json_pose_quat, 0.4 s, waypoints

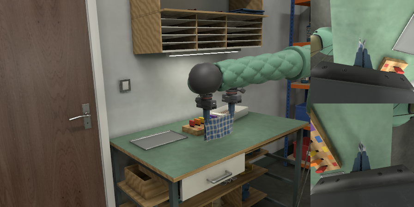R 554 204 958, 0 0 -100, -100 -1 0, 2. L 555 418 958, 0 0 -100, 100 1 0, 2. Base. Camera -428 1423 1346, 81 -55 -19, -57 -82 -6
{"right": {"position": [0.554, 0.204, 0.958], "rotation": [0.000, 0.710, -0.705, 0.001], "gripper": 0.002}, "left": {"position": [0.555, 0.418, 0.958], "rotation": [0.001, 0.705, 0.709, 0.000], "gripper": 0.002}, "base": [0.000, 0.000, 0.000]}

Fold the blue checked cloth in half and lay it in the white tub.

{"right": {"position": [0.558, 0.170, 0.989], "rotation": [0.001, 0.709, -0.705, 0.000], "gripper": 0.000}, "left": {"position": [0.558, 0.384, 0.989], "gripper": 0.000}}
